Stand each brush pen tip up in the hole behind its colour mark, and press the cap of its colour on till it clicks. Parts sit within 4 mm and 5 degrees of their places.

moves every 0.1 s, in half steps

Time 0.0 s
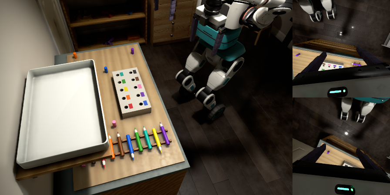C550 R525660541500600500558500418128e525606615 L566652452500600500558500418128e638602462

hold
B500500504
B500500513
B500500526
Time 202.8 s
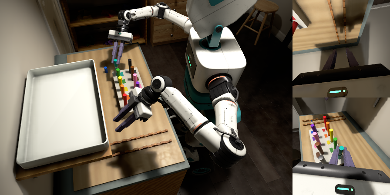C550 R457695472480564426403499526018e524669571 L468684366434573482526500403039e560647321

R500526500
R500522500
R500520502
R500522502
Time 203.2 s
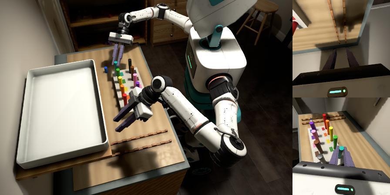C550 R457698472479563426403499526018e525671572 L469684366434573482526500403039e560647321

R500528500
R500530500
hold
R500520502
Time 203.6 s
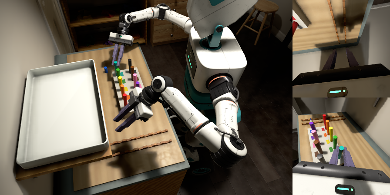C550 R456698472479562425403498526018e526671572 L469684366434573482526500403039e560647321

R502510502506500495521
R500508500
hold
R500506500
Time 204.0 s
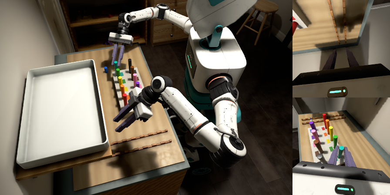C550 R457698473480564426403499526023e525671572 L468684366434573482526500403039e560647321

hold
hold
R500500500
hold
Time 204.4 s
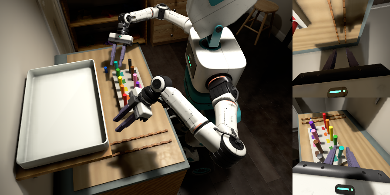C550 R457699472480564426403500526039e525671571 L468684366434573482526500403039e560647321

hold
R500476500
R500452500
R500450502
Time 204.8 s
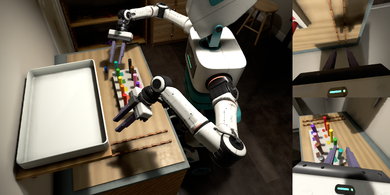C550 R457692473480564426403500526039e524669571 L468684366434573482526500403039e560647321

R502464500
R500480500
R500494500
hold
R500500500500500500461
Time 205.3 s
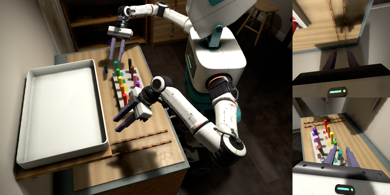C550 R457688473480564426403500526039e524667570 L468684366434573482526500403039e560647321

hold
hold
hold
hold
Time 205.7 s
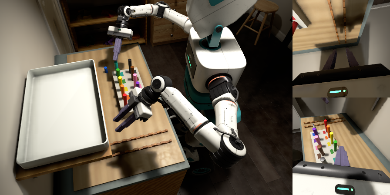C550 R457688473480564426403500526000e524667570 L468684366434573482526500403039e560647321

hold
R500502500
R500508500
R500516500
R500522500
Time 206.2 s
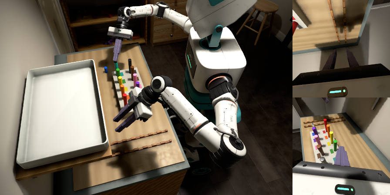C550 R457690473480564426403500526000e524668571 L468684366434573482526500403039e560647321

R500524500
R502530502e505502506
R502538502
hold
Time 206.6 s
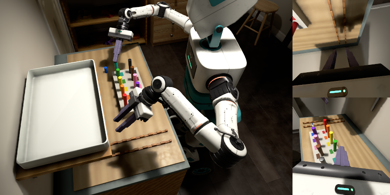C550 R457691472478562425404498526000e525668572 L469684366434573482526500403039e560647321

hold
hold
R502536502
R502534502
R502518502
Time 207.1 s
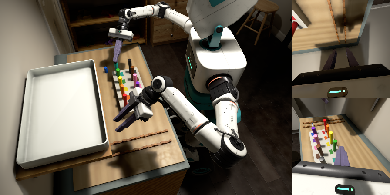C550 R457691472478562424404498526000e525669572 L469684366434573482526500403039e560647321

R502500502
R500488502
R498474502
R487460513504498500500
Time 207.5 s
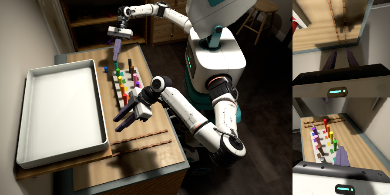C550 R457688473480564426403500526000e524667571 L468684366434573482526500403039e560647321

R473460531506500497539
R455476554510500497500
R442496572514500497500
R436520574516500497500
